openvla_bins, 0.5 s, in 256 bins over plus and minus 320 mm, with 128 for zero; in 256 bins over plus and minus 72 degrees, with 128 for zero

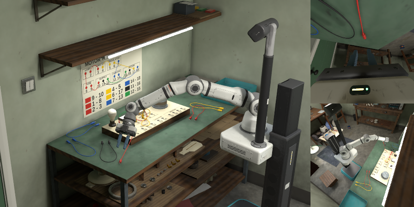R -189 238 2561, -26 92 -28, 96 21 -20, 28. Base. Camera 1337, 1 -92 -40

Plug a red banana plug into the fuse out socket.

127 143 127 116 134 126 65 128 128 128
